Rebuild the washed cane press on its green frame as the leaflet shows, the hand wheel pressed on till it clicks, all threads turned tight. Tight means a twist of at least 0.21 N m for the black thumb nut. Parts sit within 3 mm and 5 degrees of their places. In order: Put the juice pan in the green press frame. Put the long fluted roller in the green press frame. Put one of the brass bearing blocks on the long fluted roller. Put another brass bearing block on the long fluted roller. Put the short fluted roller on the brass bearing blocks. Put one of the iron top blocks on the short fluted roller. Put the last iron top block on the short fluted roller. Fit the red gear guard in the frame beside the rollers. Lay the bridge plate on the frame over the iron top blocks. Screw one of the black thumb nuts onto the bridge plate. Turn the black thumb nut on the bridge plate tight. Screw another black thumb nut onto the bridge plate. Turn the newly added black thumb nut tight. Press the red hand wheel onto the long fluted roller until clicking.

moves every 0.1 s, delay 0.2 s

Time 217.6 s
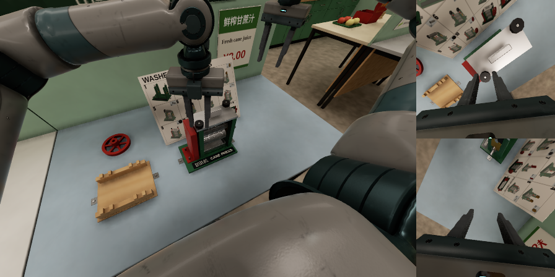C553 R563567399500600500421500561066e622515339 L496585330500600500600500505037e414527310 E474552

L499499499500435500500
L499499498500435500500
L499499498500435500500e503481494
L500499498500435500500
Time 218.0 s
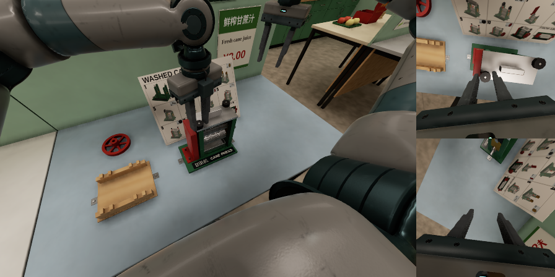C553 R563567399500600500421500561066e622515339 L496585330500600500567500574037e414520308 E474552

L500498499500435500500
L500498499500435500500e505479493
L499499499500435500500
L500499498500435500500
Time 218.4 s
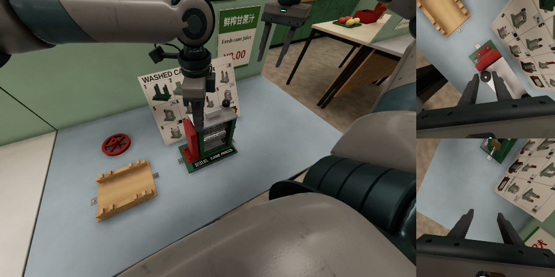C553 R563567399500600500421500561066e622514339 L496585330500600500495500600037e415513306 E474552

L500499498500435500500e507477491
L499499498500435500500
L499499499500435500500
L499499498500435500500e511476489
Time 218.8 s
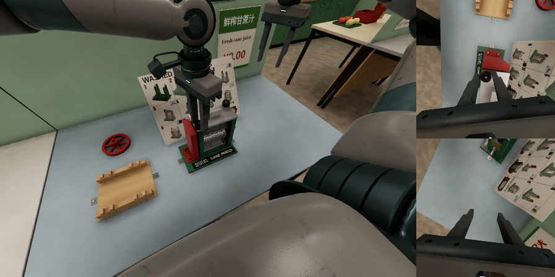C553 R563567399500600500421500561066e622514339 L496585330500600500425500567037e417505302 E474552

L500499499500435500500
L500498499500435500500e515473487
L500498499500436500500
L499499498501436500500
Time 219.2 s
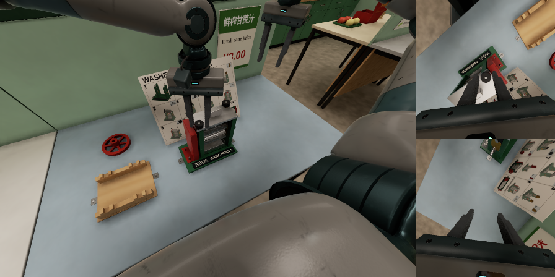C553 R563567399500600500421500561066e622514339 L496585330500600500400500494037e420496298 E474552

L499499498501443500500e517478487
L499499498500463500500
hold
hold
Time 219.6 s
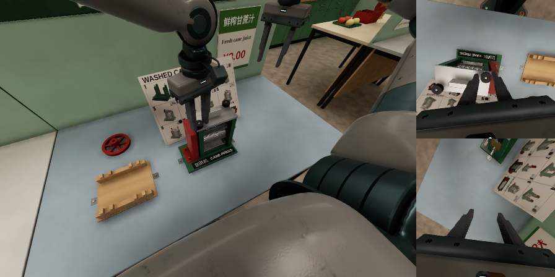C553 R563567399500600500421500561066e622514339 L496585330500600500432500427037e426486293 E474552

L499499499500499500463
L499499499
hold
hold
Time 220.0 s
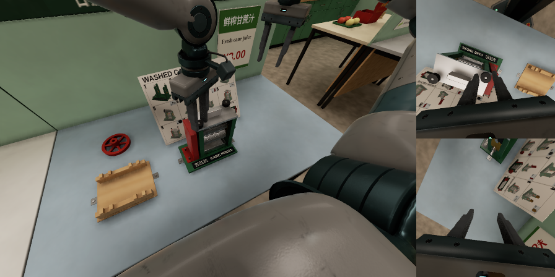C553 R563567399500600500421500561066e622514339 L496584330500600499444499417029e427485292 E474552

L499499499501509500500
L499499499501529500500e492513508
L500499499501549500500
L500499499500560500500e485527516
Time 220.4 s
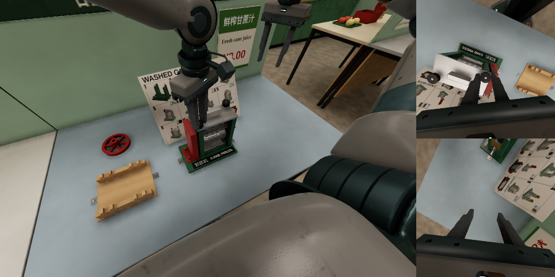C553 R563567399500600500421500561066e622514339 L496584330500600500442500418029e427485292 E474552

L500499499500564499500
L500499499500565499500e486529516
L500499499500566499500
L500499499500565499500e490528514
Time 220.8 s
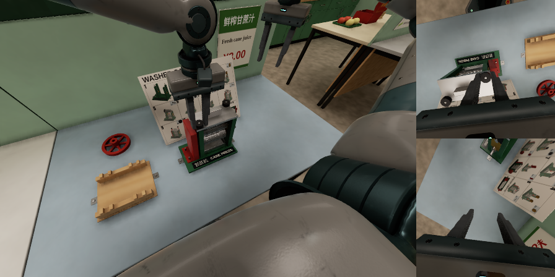C553 R563566399500600500421500561066e622514339 L496584330500600500405500469029e422492297 E474552

L501499499500565500500
L501499499500566500500
L501499499500566499500e493527511
L501499499500566499500
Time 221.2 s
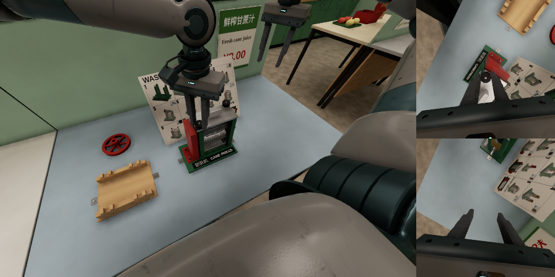C553 R563567399500600500421500561066e622515339 L496585330500600500411500545029e418502301 E474552

L501499499500566499500
L501499499500566499500e497526510
L502499498500566500500
L502499498500567500500
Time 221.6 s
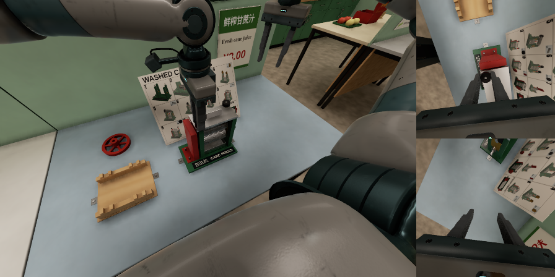C553 R564567399500600500421500561066e622515339 L496585330500600500469500595029e415510305 E474552

L502499498500567500500e500522508
L500499498500567500500
L499499499500566500500
L499499499500566500500e501519506
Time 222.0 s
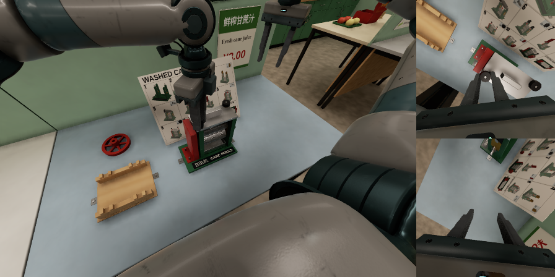C553 R563567399500600500421500561066e622514339 L496585330500600500546500589027e414518307 E474552

L500499499500566500500
L500499499500567499500
L500499499500559499500
L500499498500539500500
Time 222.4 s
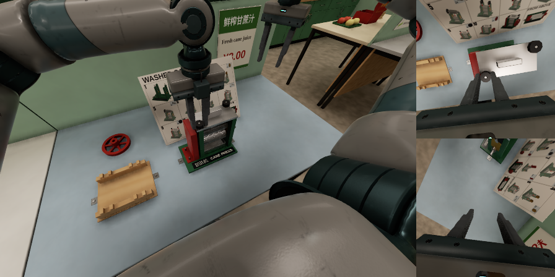C553 R563567399500600500421500561066e622514339 L496585330500600500595500531029e414525309 E474552

hold
L501499498500506500500
hold
hold
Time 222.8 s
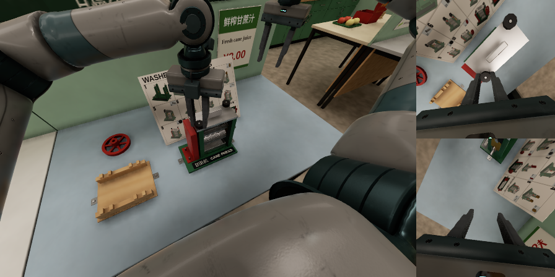C553 R563567399500600500421500561066e622515339 L496585330500600500598500480027e415529310 E474552

L500499498500502500520
hold
hold
hold
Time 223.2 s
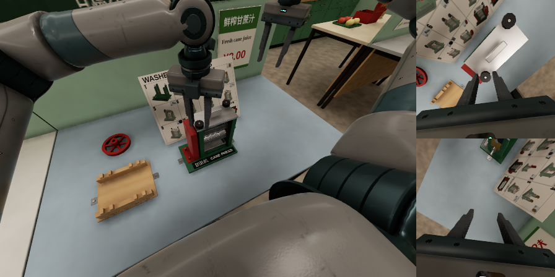C553 R563567399500600500421500561066e622515339 L496585330500600500598500479047e415529311 E474552

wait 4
L500500499
hold
L499500499
Le499498499
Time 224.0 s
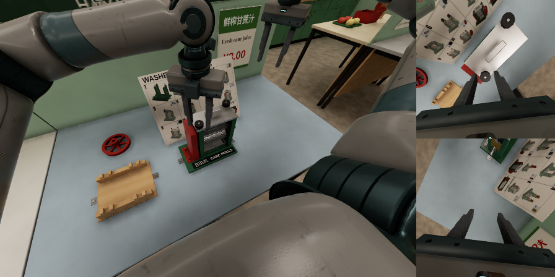C553 R563567399500600500421500561066e622514339 L496585330499600500598500478047e415529311 E474552

hold
hold
R491489494 L500486498
R481482488 L498473497500500500503
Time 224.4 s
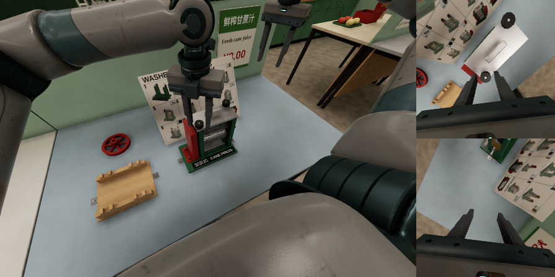C553 R563567399500600500421500561066e622514339 L496585330500600500598500478047e414528310 E474552

R465487479e485484505 L488465491
R452500472e482485508 L475466483e478476485
R443511467e478487511 L460476474e461480479
R440516466e475488513 L450485468e451488475
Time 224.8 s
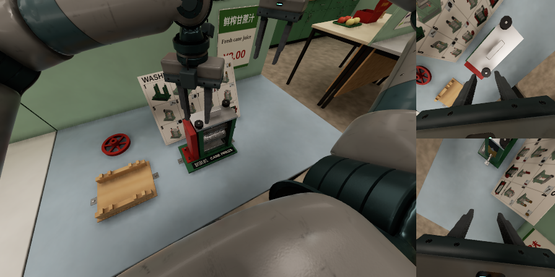C553 R556563394500600500421500561066e620511339 L494576329499600500598500478050e414524309 E474552

R440517466e472488514 L444493465e445499472
R441517466e468488515 L442496463500500500504e444503469
R441517466e464487516 L442497463e445505466
R440517466e460487516 L443496462e446506463
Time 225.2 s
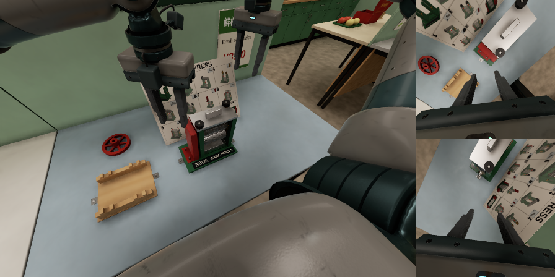C553 R536569383501600500421500561066e612506343 L477571318500600501598500478051e399519301 E474552

R440517466e455487517 L442496462e446499455
R439517467e451488516 L442496462499500500503e447493447
R439517468e447489516 L442496462e449496443
R438517470e443490515 L442496462e451504442
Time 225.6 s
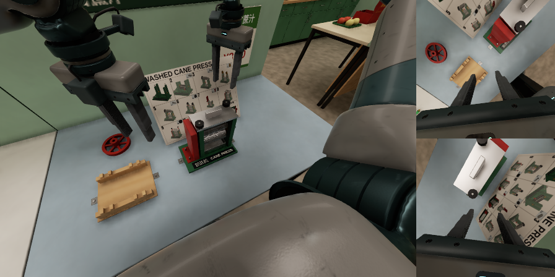C553 R515575372501600500421500561066e599501348 L458570306500600501598500478057e379520287 E474552

R437517472e439492514 L442496462e454511442
R436517475e436495512 L442496463499500501503e457515439
R435517477e434498510 L442497463e461517436
R435517479e433501508 L442497462e465517432
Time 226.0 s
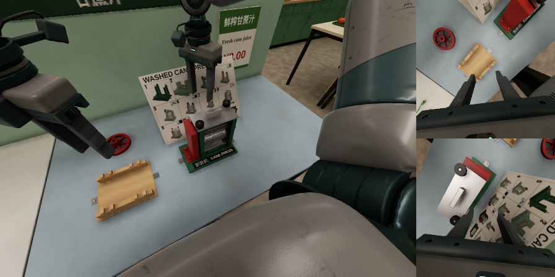C553 R494581362501600500421501561066e580497353 L438569293501600501598500478060e362520267 E474552

R435517481e432504506 L443496462e469511423
R436517483e432508503 L443496462499500500503e474511421
R435517485e432511501 L444496463e480516423
R435517488e433514498 L446496465e485521430
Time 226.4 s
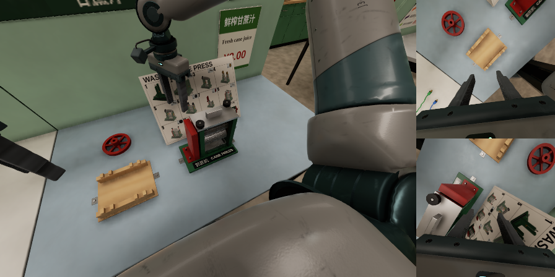C553 R472587355501600500421501561066e556496355 L418568280500600501598500478063e349525242 E474552

R434518490e433517496 L455497471e492520444
R434517492e434520493 L466497478e496515459
R435517492e435523490 L481498487
R435517493e435525486
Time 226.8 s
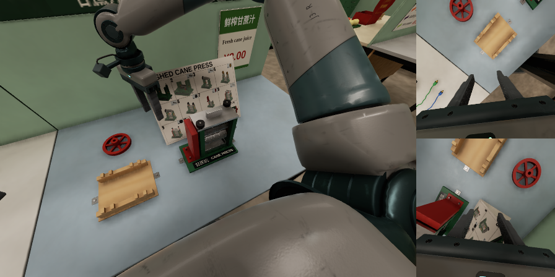C553 R449594351501600500421501561066e533500355 L400567269501600500598499478063e344531216 E474552

R435517493
R435516493 L502498500500500501500
R435517493
R436519493 L502499499
